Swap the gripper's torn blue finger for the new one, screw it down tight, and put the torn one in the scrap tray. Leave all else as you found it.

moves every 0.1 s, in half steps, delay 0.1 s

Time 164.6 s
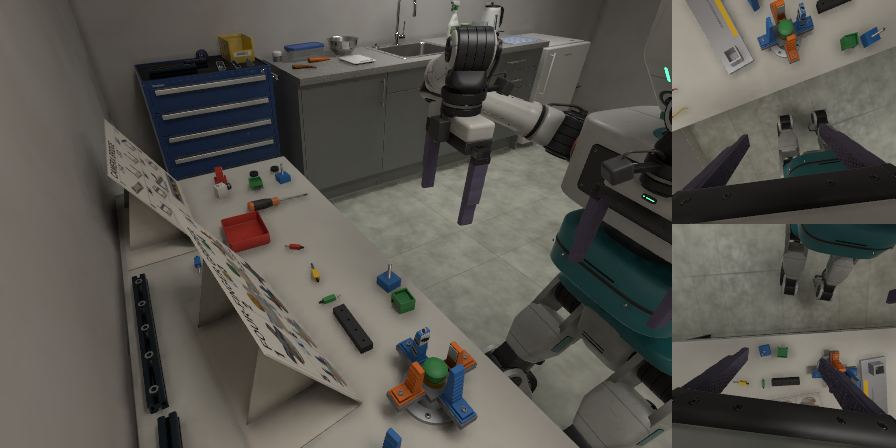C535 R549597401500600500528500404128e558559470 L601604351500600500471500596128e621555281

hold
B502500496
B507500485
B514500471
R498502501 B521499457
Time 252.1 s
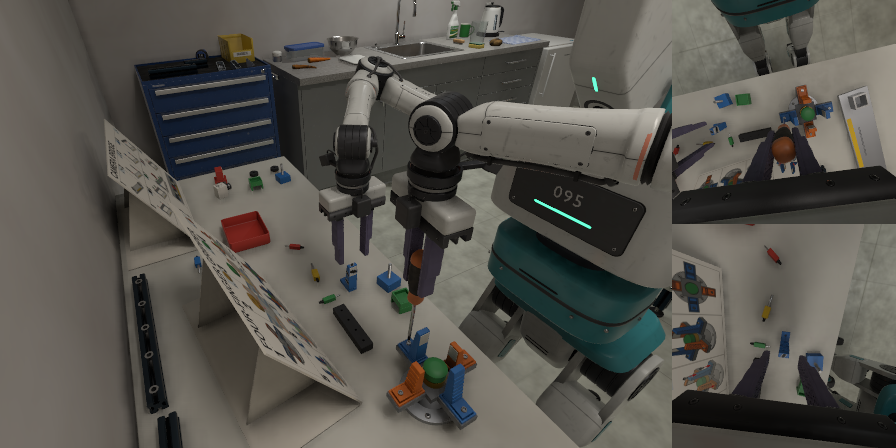C535 R506636409500600500588500548052e519559483 L530609359500600500560500420030e590534314

L500500500498384499500
L498502499498394499500
L498512499500434500500
L500518500500486500500
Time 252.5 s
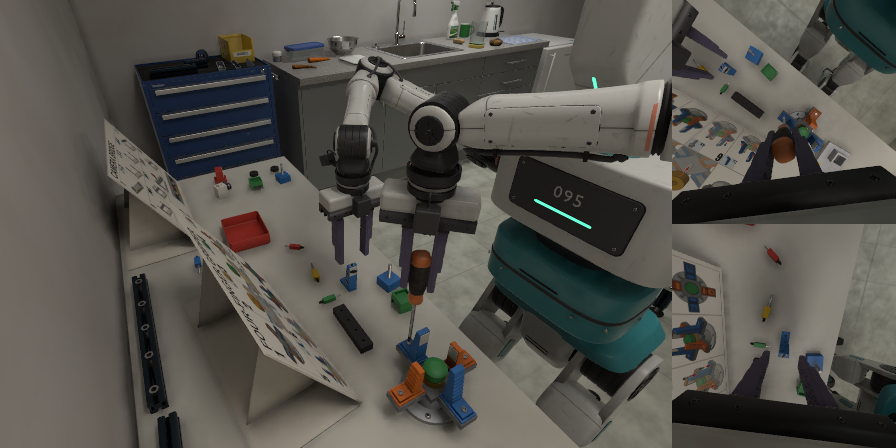C535 R506636409500600500588500548052e519559483 L530609359500600500599500483030e593529319

L502512501500546500500
L500510500500594500500
L501510498500614500500
L501510498502618501500
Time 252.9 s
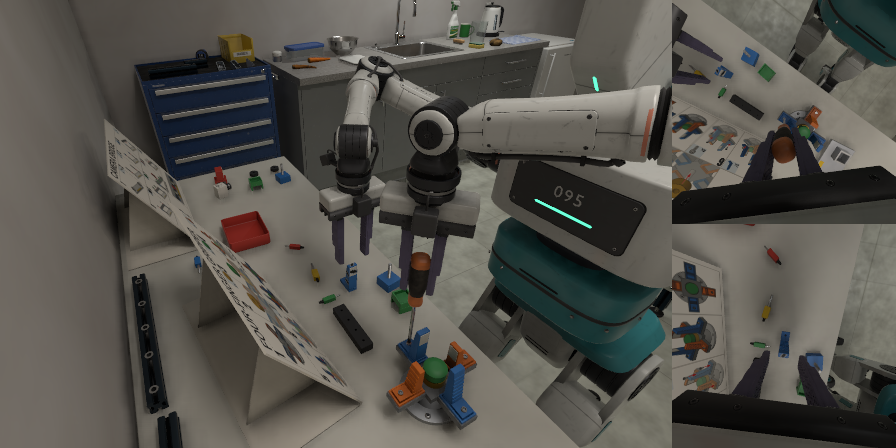C535 R506636409499600500588501548052e519559483 L530610359500600499591500458030e591532317

L501510496502618501500e488530469
L499510498502618501500e487530475
L499510498500618500500e485532475
L499510498500620500500e486534477
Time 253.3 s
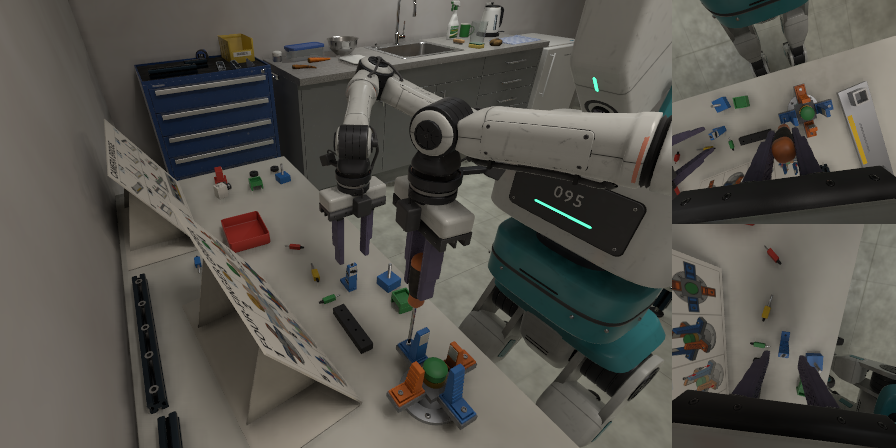C535 R506636409499600500588501548052e519559483 L531610359500600499515499401030e588539310

L497510497502620501500e485534479
L497510497502618499500e487534481
L497510497502618501500
L496510499502618501500
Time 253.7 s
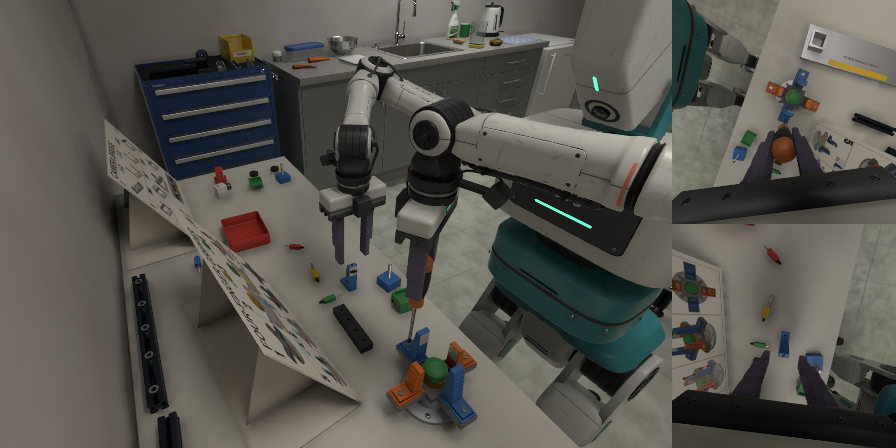C535 R506636409500600500588500548052e519559483 L531610358500600500432500427030e585545307

L496510499500618500500
L496510501500618500500
L496510499502618501500
L496510499502618501500e493524489
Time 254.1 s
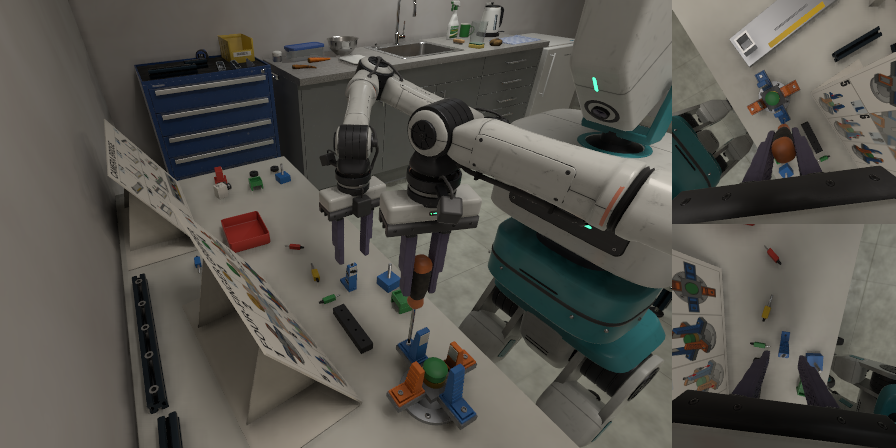C535 R506636409499600500588501548052e519559483 L530610358500600499400500495030e583550306

L496510501502618501500
L497510503500618500500
L497510503500618500500
L498510501502618501500
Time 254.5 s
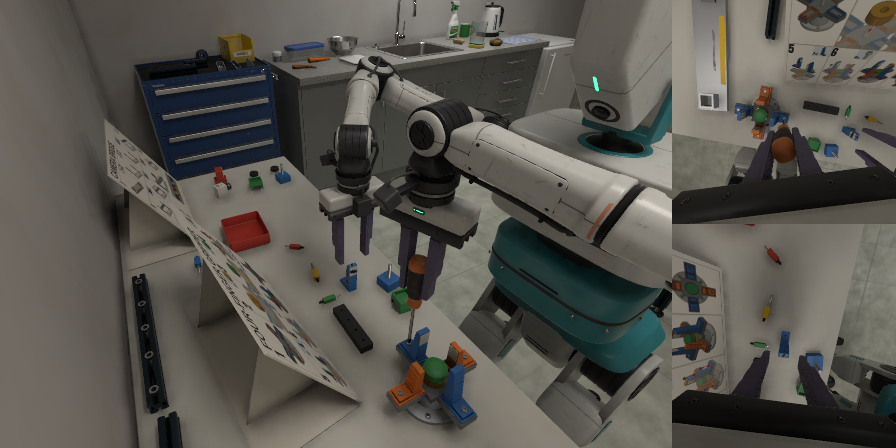C535 R506636409499600500588501548052e519559483 L530610359500600499442501581030e580556305

L498510501502618501500
L498510501502610501500
L498510501500570500500
L498510499500526500500
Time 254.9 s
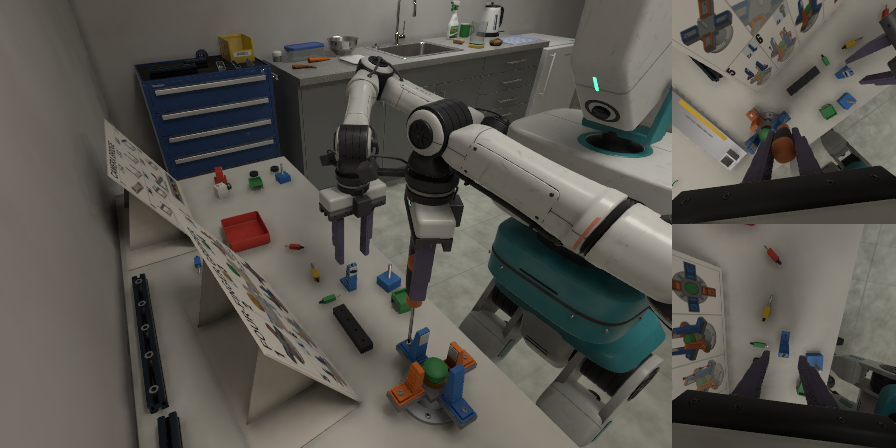C535 R506636409500600500588500548052e519559483 L530610359500600500513500599030e579559305

hold
hold
L500498500
L500490500502494501500
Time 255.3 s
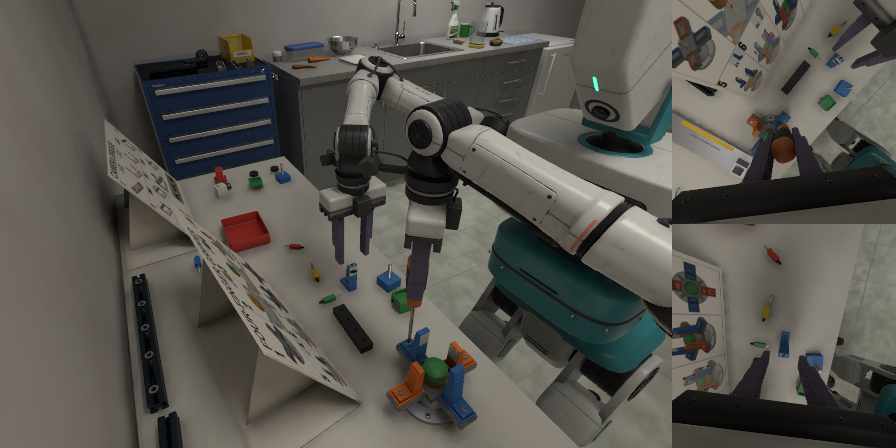C535 R506636409499600500588500548052e519559483 L530610359500600500524500597030e579560305

L498488499502452501500e506482502
L499492498500406500500e508478502
L501498498500388500500e508478500
L501500498500386500500
